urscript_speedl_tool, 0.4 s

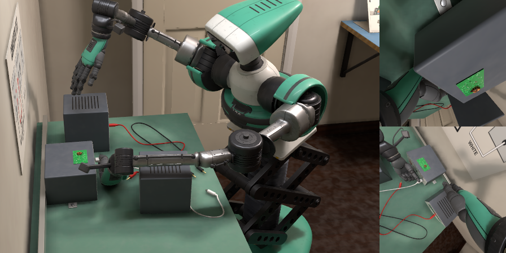R -230 685 1497, 35 91 23, -76 42 -49, 30, tips 55 104 74, 27 143 97, 5 153 102, -18 145 97, -40 123 85. L -229 886 1340, -37 4 93, 3 -100 6, 0, tips 15 -37 124, 17 -56 126, 6 -45 63, -10 -43 56, -22 -42 50. Base. Camera 1710, 2 49 87, 100 -5 0

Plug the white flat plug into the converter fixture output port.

speedl(in_tool([0.000, 0.000, 0.000, 0.00, 0.00, 0.00]), a=5) # right
rq_move(177) # right
set_thumb([0.000, 0.000, 0.000]) # right
set_index([0.000, 0.000, 0.000]) # right
set_middle([0.000, 0.000, 0.000]) # right
set_ring([0.000, 0.000, 0.000]) # right
set_little([0.000, 0.000, 0.000]) # right
speedl(in_tool([0.007, 0.003, -0.001, 0.01, 0.00, 0.02]), a=5) # left
rq_move(255) # left
set_thumb([0.003, -0.030, -0.018]) # left
set_index([0.006, 0.027, -0.017]) # left
set_middle([0.000, 0.000, 0.000]) # left
set_ring([0.000, 0.000, 0.000]) # left
set_little([0.000, 0.000, 0.000]) # left
set_base([0.000, 0.000, 0.000])
